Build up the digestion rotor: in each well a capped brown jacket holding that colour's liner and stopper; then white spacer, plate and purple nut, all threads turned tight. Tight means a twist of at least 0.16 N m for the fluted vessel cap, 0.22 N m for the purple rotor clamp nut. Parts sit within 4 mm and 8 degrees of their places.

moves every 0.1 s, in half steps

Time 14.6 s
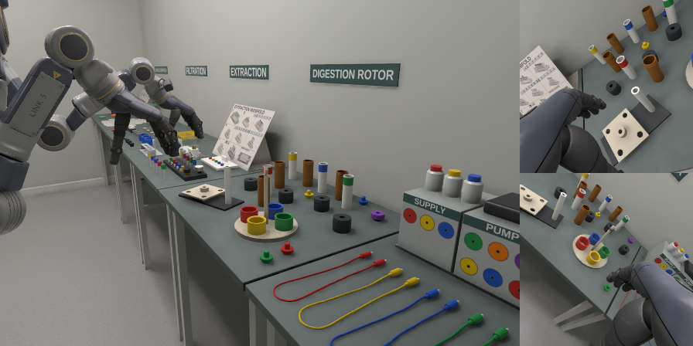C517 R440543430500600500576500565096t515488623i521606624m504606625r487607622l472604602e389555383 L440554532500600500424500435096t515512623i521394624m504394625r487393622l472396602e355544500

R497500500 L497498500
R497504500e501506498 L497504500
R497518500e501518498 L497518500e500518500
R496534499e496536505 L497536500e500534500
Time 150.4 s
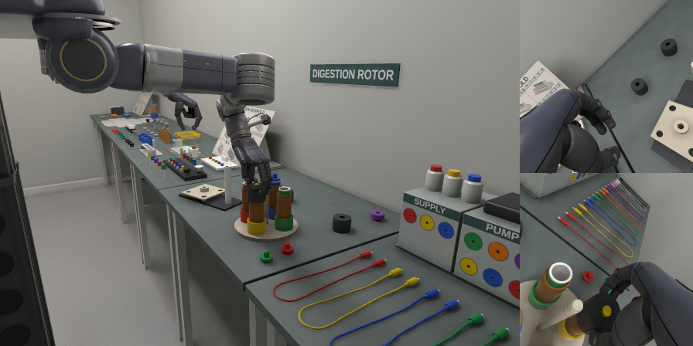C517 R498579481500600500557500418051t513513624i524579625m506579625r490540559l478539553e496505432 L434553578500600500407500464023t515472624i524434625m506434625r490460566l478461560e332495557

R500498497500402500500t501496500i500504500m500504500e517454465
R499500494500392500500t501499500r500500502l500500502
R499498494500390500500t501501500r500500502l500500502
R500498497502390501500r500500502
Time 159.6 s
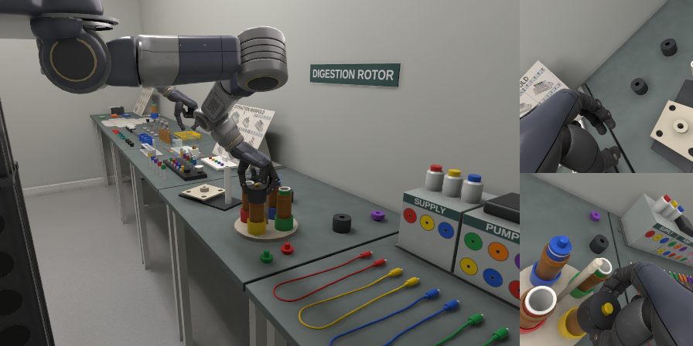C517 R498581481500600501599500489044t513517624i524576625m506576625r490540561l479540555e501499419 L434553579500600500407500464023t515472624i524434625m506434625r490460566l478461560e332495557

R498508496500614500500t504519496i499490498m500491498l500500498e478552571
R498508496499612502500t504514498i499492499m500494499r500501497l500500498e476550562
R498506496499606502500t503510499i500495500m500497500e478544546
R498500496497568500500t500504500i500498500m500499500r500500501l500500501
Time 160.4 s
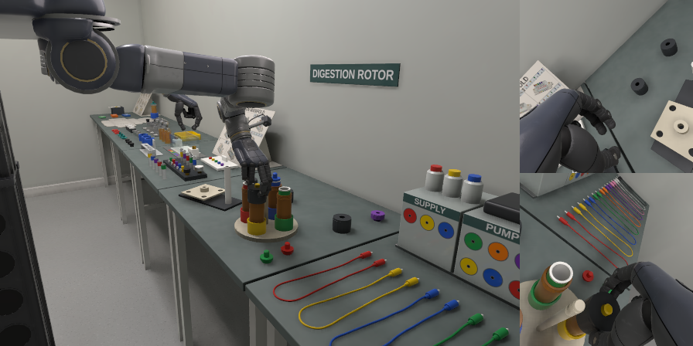C517 R498580481500600500553500415050t513513624i524578625m506578625r490541559l478540554e496507432 L434553579500600500407500464023t515472624i524434625m506434625r490460566l478461560e332495557

R500498497500414500500t501495500i500505500m500505500r500500502l500500502e516456469
R500498497500394500500t501497500i500503500m500503500r500500504l501499503
R498500496500390500500t501499500l501498503
R500500497500390500500r500501503l501499503
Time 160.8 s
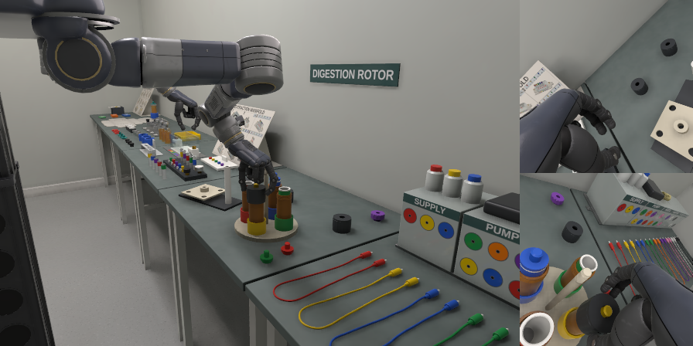C517 R498580481500600500596500473058t514510624i524583625m506583625r490540563l479539557e500499423 L434553578500600500407500464023t515472624i524434625m506434625r490460566l478461560e332495557

R500498497500392500500t501505500i500496500m500496500r500500503l500500503e514454418
R500498497500392500500t501506500i500495500m500495500l500501502e508450413
R498498496500398500500i500495500e500450420
R498498496500436500500t500504500i500495500m500495500
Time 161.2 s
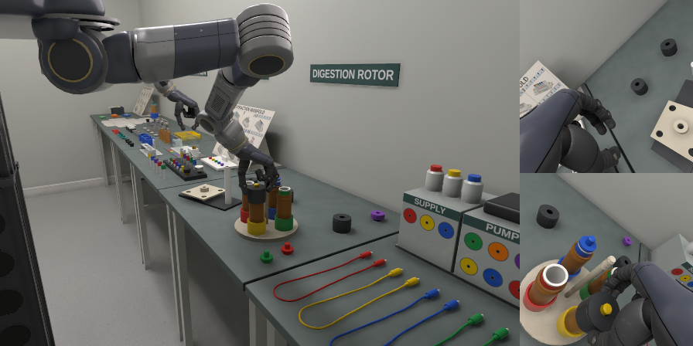C517 R497580481500600499586500551049t515514624i524578625m506578625r490540566l479539559e502489405 L434553578500600500407500464023t515472624i524434625m506434625r490460566l478461560e332495557

R500498497502478501500t500506500i499497500m500498500
Rt501522496i499490499m500491498r500500498l500500498
Rt503536489i498483496m500485495r500500497
Rt503537488i498481495m500482494l501500497
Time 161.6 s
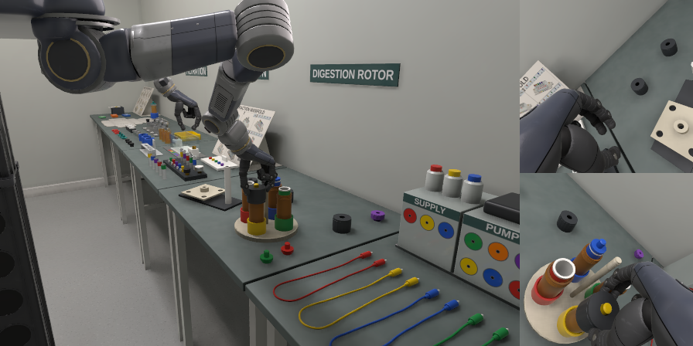C517 R497580481500600500581500559044t515518624i524577626m506577625r490540564l479539558e502487403 L434553579500600500407500464023t515472624i524434625m506434625r490460566l478461560e332495557

Rt503534490i498480496r500500497
R501502498t502528493i498483497m500484496r500500497l501501497
R501510498t501523495i498486498m500488497r500500497
R498514499500524500500t501518496i499490498m500491498r500500497l500500498
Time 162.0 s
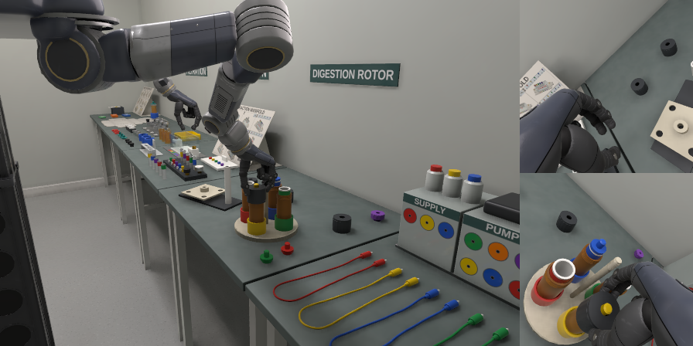C517 R497580481500600500582500557044t515517624i524576625m506576625r490540560l479540554e502488403 L433553578500600500407500464023t515472624i524434625m506434625r490460566l478461560e332495557

R500512497500570500500t501514498i499493499m500494499r500500497l500500498e502546557
R501512498500600500500t502511499i499494500m500495500l500500498e498554582
R501512498500610500500t503513498m500495499r499501498l500501498e491560588
R500510497497612500500t504520497i499492499m500493499e484562584
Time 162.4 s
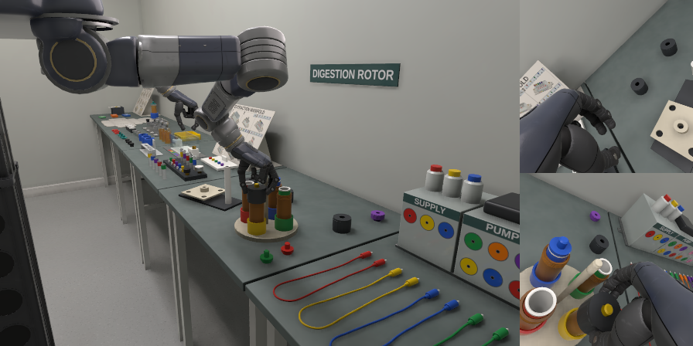C517 R498581481500600501600500499045t513515624i524575626m506575625r490541558l479540552e501498417 L434553578500600500407500464023t515472624i524434625m506434625r490460566l478461560e332495557

R498510496497612500500t504521496i499491498m500492498l500501499e479558577
R496510495500612500500t504522496r500501499l500501499e476550567
R496510495500612500500m500491498e475552556
R498506496499588502500t502511499i499495499m500495499e481534538
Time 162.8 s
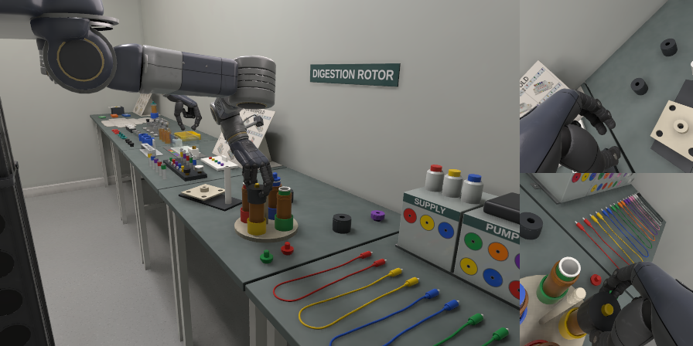C517 R498581481500600501567500426044t514516624i524575625m506575625r490542556l478541551e497508430 L433553578500600500407500464023t515472624i524434625m506434625r490460566l478461560e332495557

R498498496499544502500t500499500i500499500m500499500r500499501l500499501
R498496496t500498500i500501500m500501500e498492509
R498496496t500498500i500503500m500503500
R500496497501476498500t500497500i500504500m500504500e504478498
